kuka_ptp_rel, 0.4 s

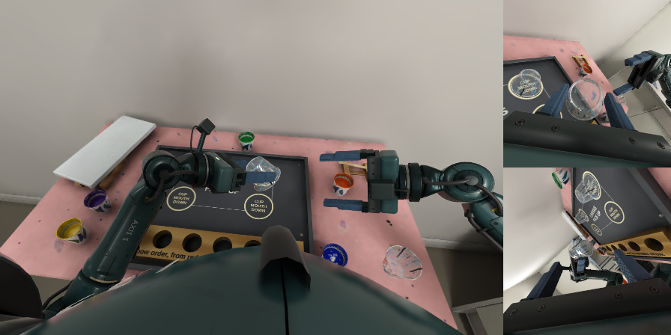R joints 10 53 -21 119 -75 52 61, 394 -122 186, 20 90 -37, -50 -23 -83, 92. L joints 6 17 -18 123 -122 65 -6, 417 20 173, 39 -83 -39, -73 -54 42, 63. Torso joints 477. Base. Head 6 50. Camera 106 8 554, 64 7 -77, 11 -99 0

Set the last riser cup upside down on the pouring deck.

R: PTP_REL {A1 -8.93, A2 9.89, A3 6.01, A4 5.05, A5 -5.94, A6 1.41, A7 -17.86}
R: GRIP(88.0)
L: PTP_REL {A1 5.44, A2 4.45, A3 -10.19, A4 -0.24, A5 -16.56, A6 11.08, A7 -0.85}
L: GRIP(61.0)
